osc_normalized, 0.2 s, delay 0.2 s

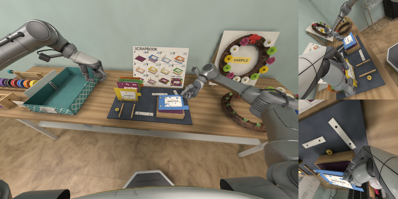R 576 -237 99, -49 87 -3, -9 -8 -99, 0, tips 17 44 134, 18 57 135, 7 48 68, -11 47 60. L 565 239 244, 0 0 -100, -3 100 0, 14, tips 16 -29 122, 18 -73 124, 6 -47 80, -11 -44 71. Base. Head -3 48. Camera 135 -4 569, 67 -3 -75, -5 -100 0

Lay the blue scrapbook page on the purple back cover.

[0.002, 0.010, -0.001, -0.076, 0.005, 0.000, 1.00, 0.000, -0.007, 0.007, 0.001, 0.008, -0.006, 0.000, 0.000, 0.000, 0.000, 0.000, 0.000, 0.000, 0.000, 0.000, 0.000, 0.000, 0.000, 0.72, 0.000, 0.000, 0.000, 0.000, 0.000, 0.000, 0.000, 0.000, 0.000, 0.000, 0.000, 0.000, 0.000, 0.000, 0.000, 0.000, 0.000]
